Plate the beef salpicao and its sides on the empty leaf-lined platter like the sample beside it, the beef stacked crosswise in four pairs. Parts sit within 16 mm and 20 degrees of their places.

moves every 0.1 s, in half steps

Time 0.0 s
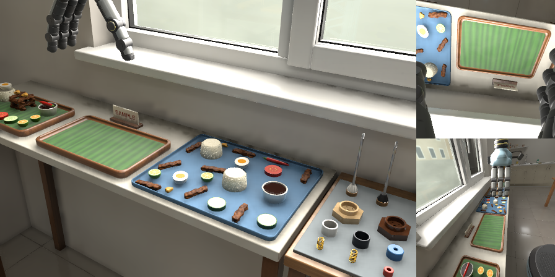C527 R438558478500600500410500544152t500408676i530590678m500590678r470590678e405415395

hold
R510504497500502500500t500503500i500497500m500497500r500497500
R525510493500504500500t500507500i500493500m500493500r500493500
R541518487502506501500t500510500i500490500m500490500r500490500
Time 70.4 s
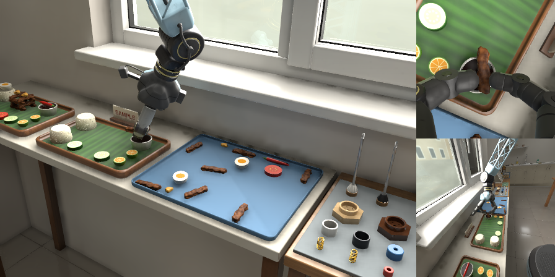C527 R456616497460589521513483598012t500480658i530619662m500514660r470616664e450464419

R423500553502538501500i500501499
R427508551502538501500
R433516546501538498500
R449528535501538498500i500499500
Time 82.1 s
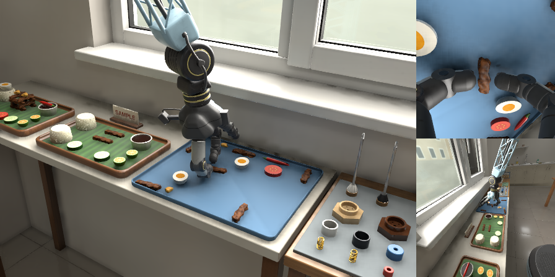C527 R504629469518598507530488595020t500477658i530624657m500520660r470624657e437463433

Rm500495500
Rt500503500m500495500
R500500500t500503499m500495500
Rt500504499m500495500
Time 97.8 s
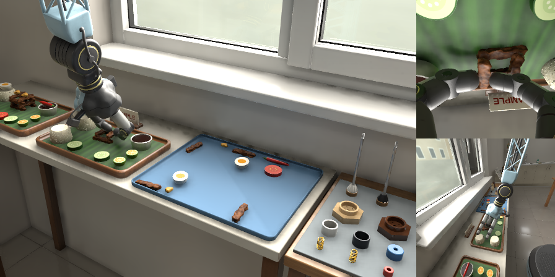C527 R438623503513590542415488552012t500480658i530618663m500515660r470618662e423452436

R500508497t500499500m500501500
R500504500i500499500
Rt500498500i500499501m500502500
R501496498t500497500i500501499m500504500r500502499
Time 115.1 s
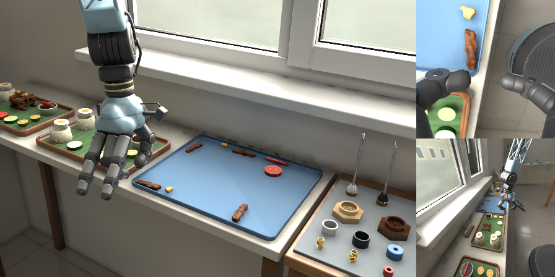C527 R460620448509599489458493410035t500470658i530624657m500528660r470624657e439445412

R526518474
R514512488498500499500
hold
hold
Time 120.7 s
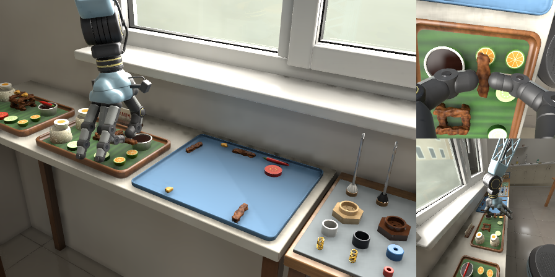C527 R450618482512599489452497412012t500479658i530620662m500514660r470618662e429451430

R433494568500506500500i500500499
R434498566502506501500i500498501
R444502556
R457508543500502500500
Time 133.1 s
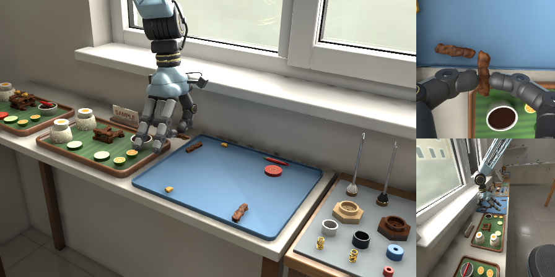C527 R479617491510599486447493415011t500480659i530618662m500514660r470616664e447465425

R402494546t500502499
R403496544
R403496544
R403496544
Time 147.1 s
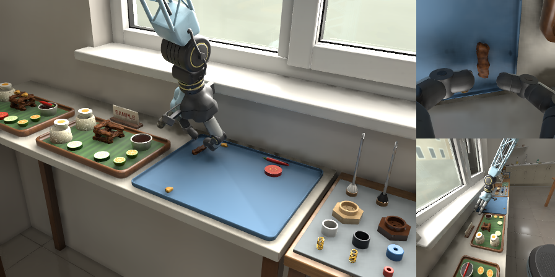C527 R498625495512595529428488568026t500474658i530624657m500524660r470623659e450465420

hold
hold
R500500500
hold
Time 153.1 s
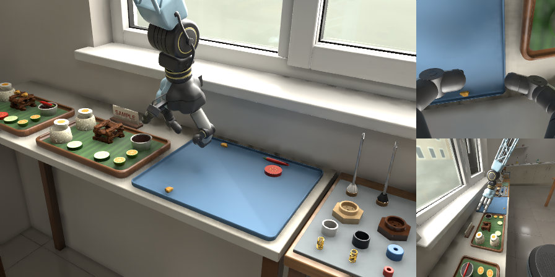C527 R492617486508597523428490568047t500463658i530625657m500534661r470625657e445455416

R606508465496514502500
R604510463496514502500
R604508463496514499500e534534487
R604508461496514499500e531536490
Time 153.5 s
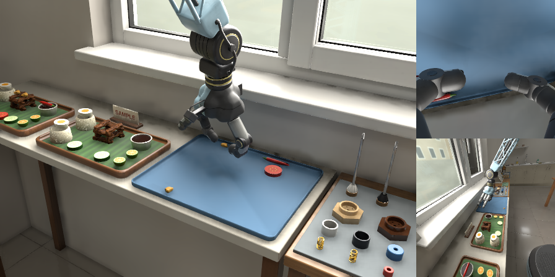C527 R514619478509598519435491576047t500463658i530625657m500534661r470625657e454462411

R603508462496514502500e534542487
R601512464496514502500
R594512468497512500500
R578512472497510500500
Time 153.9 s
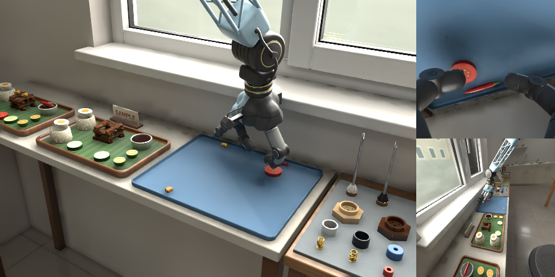C527 R534622471509598516442492581047t500463658i530625657m500534661r470625657e461472409

R557516479
R536518487498504499500
R516512494
hold
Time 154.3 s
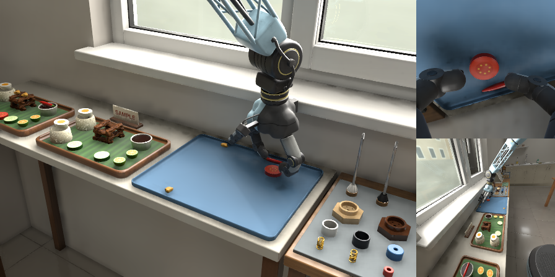C527 R541625468509599514445493583047t500463658i530625657m500534661r470625657e465478408

hold
hold
R499512502t500501500m500498500
R497524500t500504500m500494500
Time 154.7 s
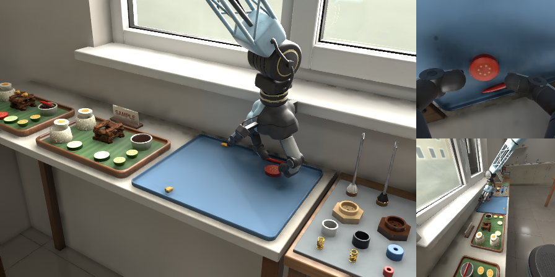C527 R541626468509599514445493583046t500464658i530625657m500533661r470625657e465479408

R497526500
R500514500m500494500
R500506500t500504500m500494500
Rt500506500m500494500
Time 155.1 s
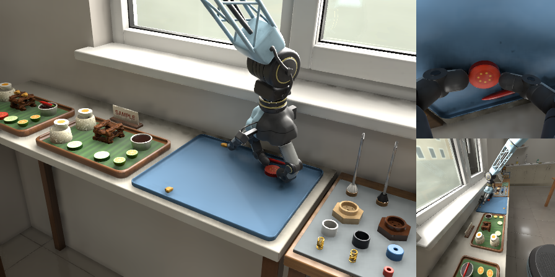C527 R541629468509599514445493583035t500468658i530625657m500526661r470625657e466481408

Rm500494500
Rt500500499m500498499
Rt500501498i500495504m500496497r500495504
Ri500493506m500496497r500493506
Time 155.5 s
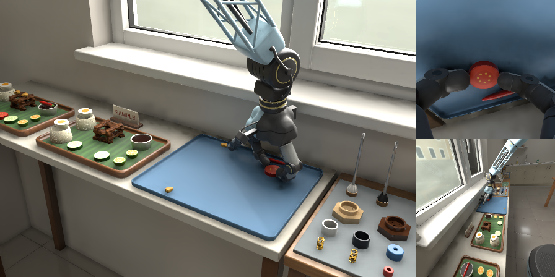C527 R541629468509599514445493583033t500469658i530622659m500525660r470622659e466481408

Rt500503499i500493506m500495498r500493506
Ri500493505r500492506
Ri500493505m500496499
R500496500t500502500
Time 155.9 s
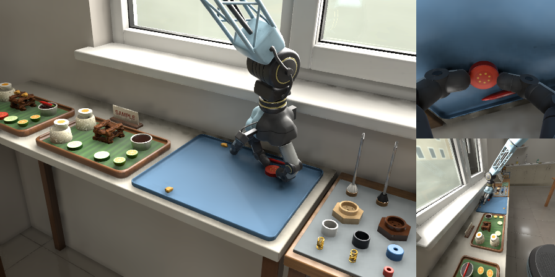C527 R541629468509599514445493583031t500469658i530614665m500524660r470614665e466481408

R500494500i500499501m500497499
R500492500i500501499r500501500
R497488500i500502498m500498499r500502499
R492474501i500503498r500502498
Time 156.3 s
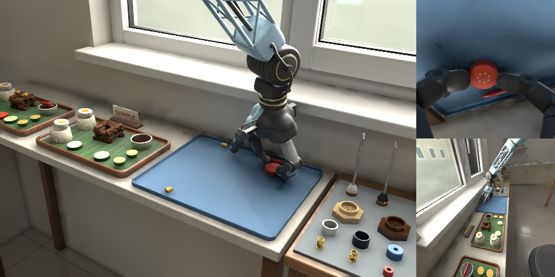C527 R540627468509599514445493583031t500469658i530614665m500523660r470615665e465480408

R480460503500498500500t500501499r500502498
R450456509500492500500i500503498
R416464512500486500500
R394478515500480500500r500502499
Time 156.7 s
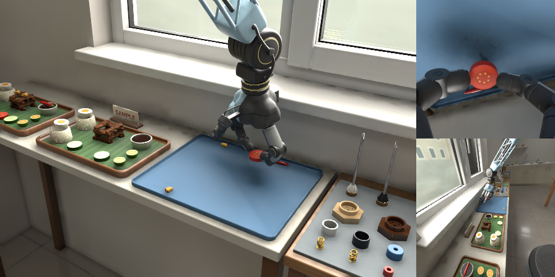C527 R530620470509598515440493580031t500469658i530617663m500523660r470616663e460469408

R389488515499474502500
R388494516499470502500i500501499
R387496518499468502500
R384498518499468502500r500500499
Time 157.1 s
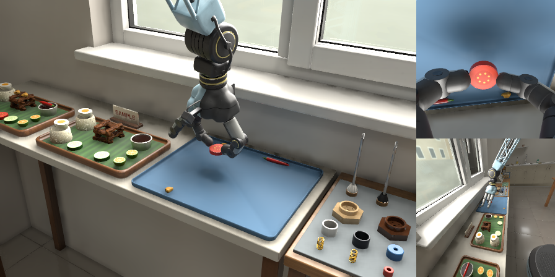C527 R503618474505598516423494563031t500469658i530618662m500523660r470618663e453459408

R387498518499468502500r500501499
R388498516499470502500
R385498517500470503500e468472517
R387498518500468503500e467474519
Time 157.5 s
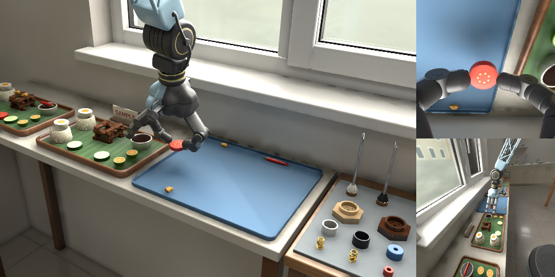C527 R479617477501598517411493544031t500469658i530618662m500523660r470619661e447452411

R387500518500468500500e467478519
R388500516500470500500e467480519
R387498518499470502500
R387498518499468502500
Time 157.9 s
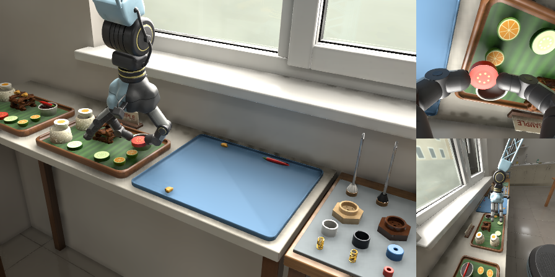C527 R455617481497599517403494523031t500469658i530618662m500523660r470619661e439448416

R387500518499468502500
R387504518499470502500
R392510517500470500500
R409520514500476500500
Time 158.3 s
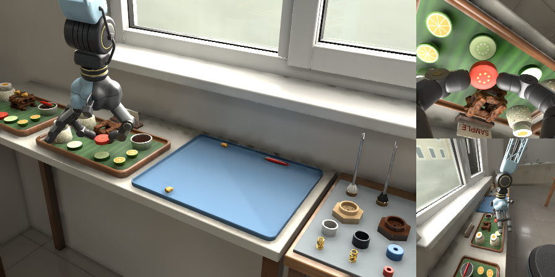C527 R432619484494599516400494500031t500469658i530618662m500523660r470619661e430446423

R429526511500482503500
R458530507500488503500
R484530501
R497518500500498500500
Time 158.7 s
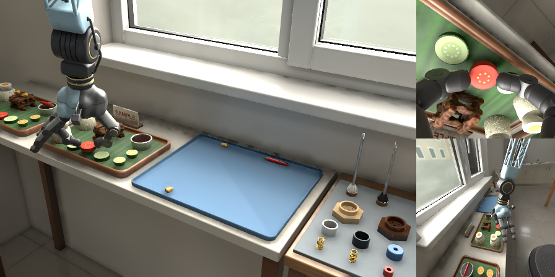C527 R425625486492599515400493493031t500469658i530618662m500523660r470619661e428449429

hold
hold
hold
R501506498m500499500
R501510498t500501500m500499500
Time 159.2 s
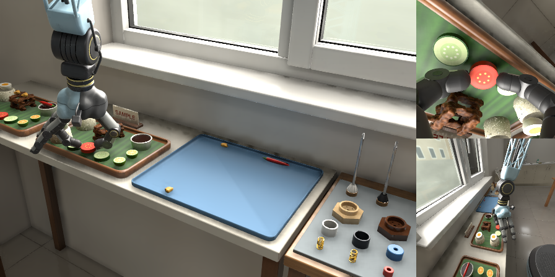C527 R425625486492599515400493493031t500470658i530618662m500523660r470619661e428450430

R501508498t500499500m500501500
R500504500
R500500500t500498500m500502500
R502494501t500497500m500503500
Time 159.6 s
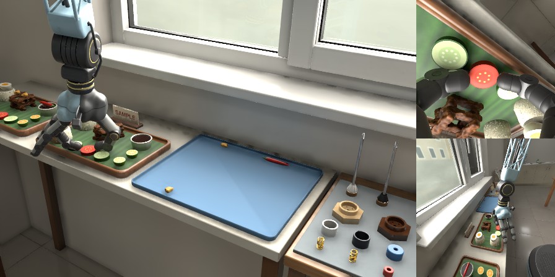C527 R425627485492599515400493493032t500469658i530618662m500524660r470619661e429451430

R504476501i500503498m500505500r500502498
R512458501502500501500t500499500i500504497r500504497
R539452508506500502500t500501500i500505496r500504496
R570456515510502503500r500503497e549490437
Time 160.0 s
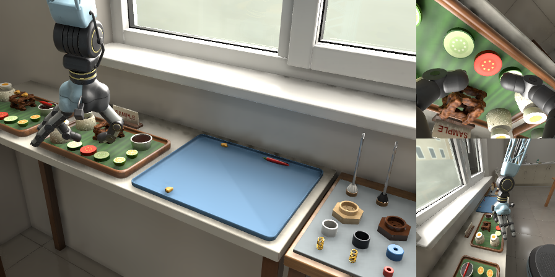C527 R428619486492598517400493493039t500467658i530622659m500529660r470624658e431447424

R588472521514502505500i500503498e567510432
R590486522515502506500r500505496
R593498521520502507500r500505496
R595502521523502506500
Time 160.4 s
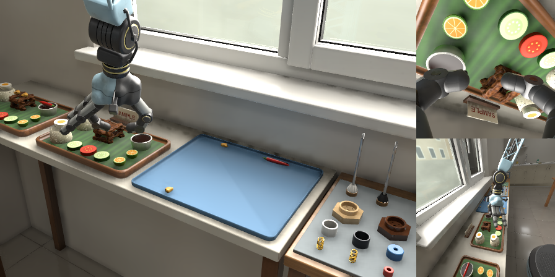C527 R447615491489595528401490494038t500468658i530625657m500529660r470622660e447452410

R598506520523502506500r500503497
R601506523523504506500
R605508525524504507500
R608508525525504506500
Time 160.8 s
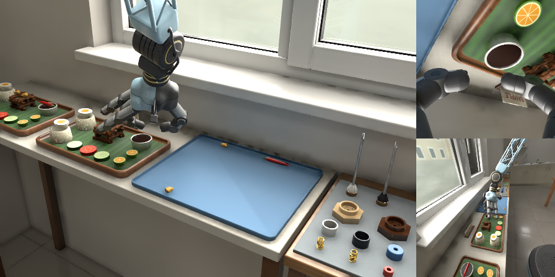C527 R465616496486590540401487494038t500468658i530625657m500529660r470624657e466467392

R609508523525504506500
R608510525527504507500
R603512524525506506500
R593514521523506506500
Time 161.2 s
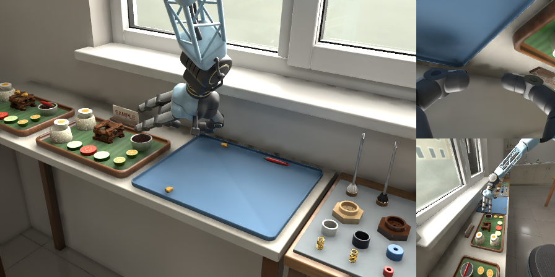C527 R491618502483580557402483494038t500468658i530625657m500529660r470625657e480490375

R572514519518504505500
R550518513
R529518508507502500500
R508510506
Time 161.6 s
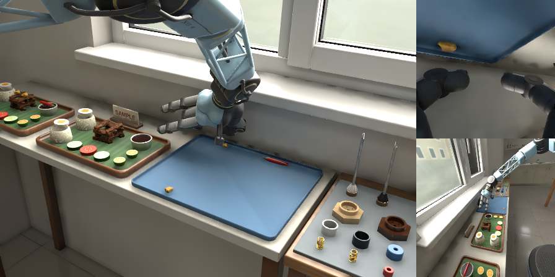C527 R503621505482574564402480494038t500468658i530625657m500529660r470625657e484505369

hold
hold
hold
hold
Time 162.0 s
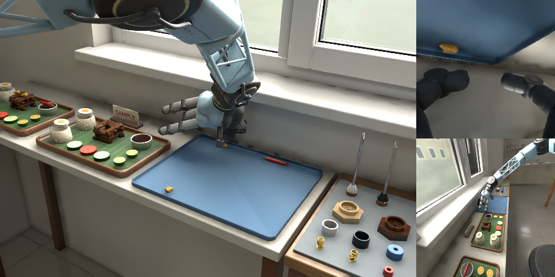C527 R503621505482574565402481495038t500468658i530625657m500529660r470625657e484506368

R500514503
R500528503
R499528502
R500514497
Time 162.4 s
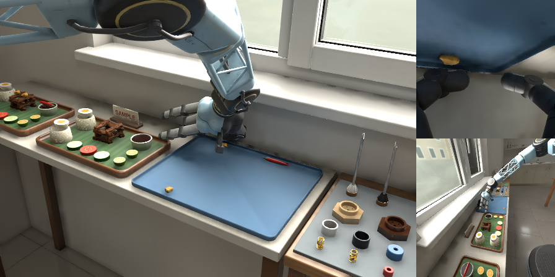C527 R503626506482574565402481495038t500468658i530625657m500529660r470625657e485510369

R501504488
R501502478
R498500472e501490481
R498500469e501488478
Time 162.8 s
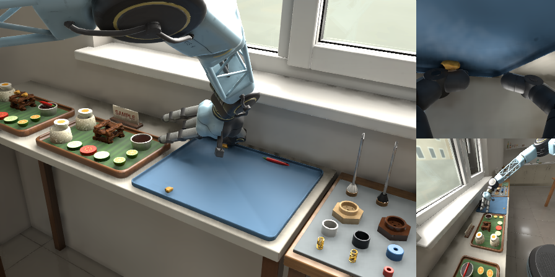C527 R503626503482574565402481495038t500468658i530625657m500529660r470625657e485509366

R499500470
R500502473
R500502473
R498502472
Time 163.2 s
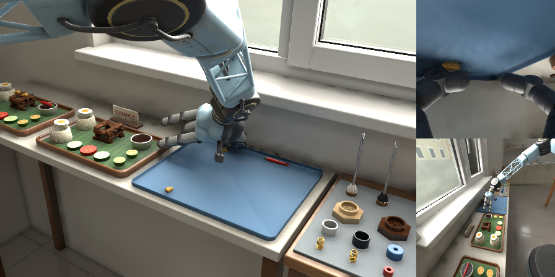C527 R503626496482574565402481495038t500468658i530625657m500529660r470625657e485507361

R498500472
R498500472
R501502471
R498502472
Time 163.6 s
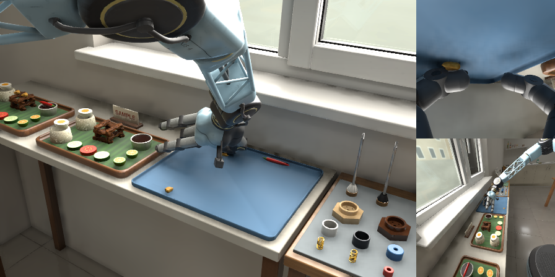C527 R502626491482574565402481495038t500468658i530625657m500529660r470625657e485506356

R498502472
R498502472
R498502472t500500501
R498500474
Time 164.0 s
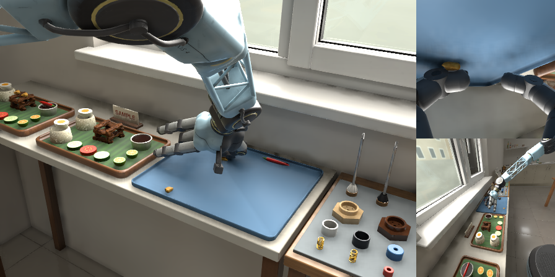C527 R502626484482574565402481495037t500469658i530625657m500529660r470625657e485506350

R501496488
R500490503499498502500
R500486507496494499500
R499484502491490499500
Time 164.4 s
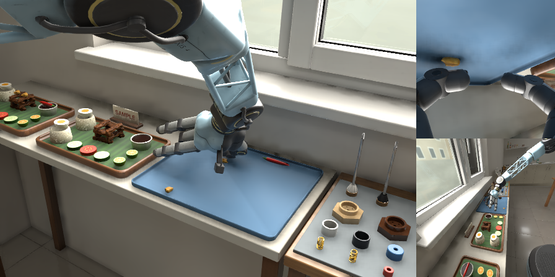C527 R502625483481574564402481494038t500468658i530625657m500529660r470625657e485504350

R496488495486482495500
R496494492482476495500
R494494491479472495500
R491494491477472494500
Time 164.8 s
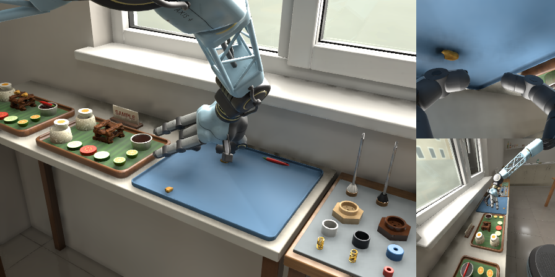C527 R501623481475582551404483480038t500468658i530625657m500529660r470625657e483498358

R489496487477472491500
R490498486478472489500
R496498485481474489500
R505496486481474489500
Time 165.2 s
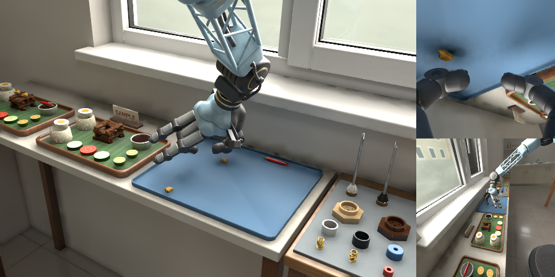C527 R499622478472589535408485465038t500468658i530625657m500529660r470625657e481491369

R513494492479472488500
R518494498479474488500
R521494505480474486500
R521496505482474485500
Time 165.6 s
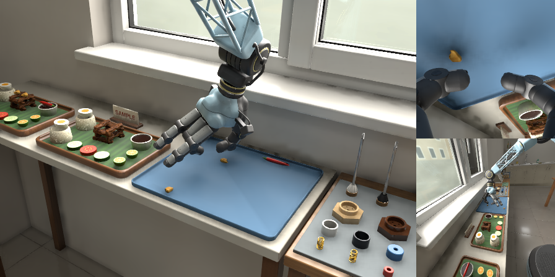C527 R503621476476596515416487448038t500468658i530625657m500529660r470625657e478488380

R518496505483474483500
R515496506484474484500
R515496506486474482500
R514498505484474481500
